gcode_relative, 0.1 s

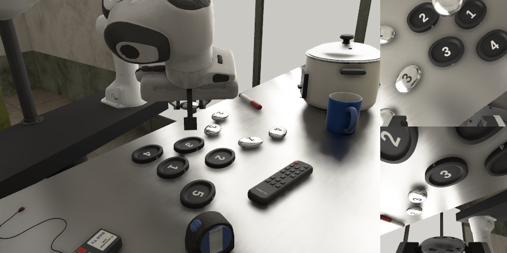R 674 -99 137, -32 46 -83, -84 -55 2, 43. L 563 25 150, 42 -39 -82, -70 -71 -1, 64. Camera 1041 -657 387, -50 76 -42, 84 53 -4

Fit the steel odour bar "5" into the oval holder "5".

T1 G91 G1 X3.8 Y-5.5 Z-0.8 A-0.1 B0.0 C-1.1 S37.2
T2 G91 G1 X-3.5 Y4.6 Z3.3 A0.8 B0.2 C0.0 S63.9
